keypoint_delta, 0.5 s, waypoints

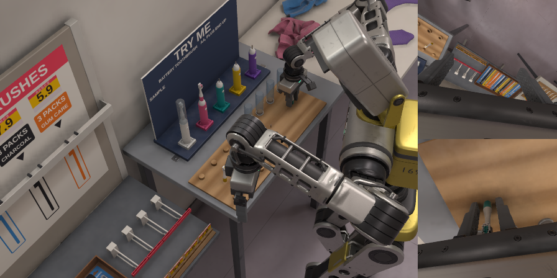R 181 1488 1373, 0 100 0, -60 0 -80, 29. L 6 1037 683, 0 100 0, -27 0 -96, 110. Base. Camera 1514, -6 77 63, 100 8 0

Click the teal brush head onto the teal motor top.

R500497500483500477518500523 B500500500
